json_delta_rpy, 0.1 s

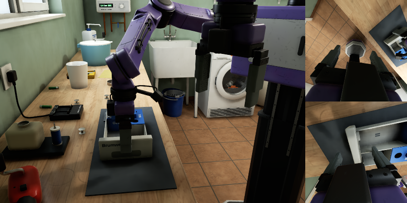R 611 -190 928, 0 0 -100, -58 -81 0, 94. L 576 82 1130, 0 0 -100, 0 -100 0, 94. Camera 967 309 1279, -63 -68 -37, -74 68 0

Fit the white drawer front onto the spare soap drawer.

{"right": {"position": {"x": 0.1, "y": 0.0, "z": 4.4}, "rotation": {"roll": 0.0, "pitch": 0.2, "yaw": 0.0}}}
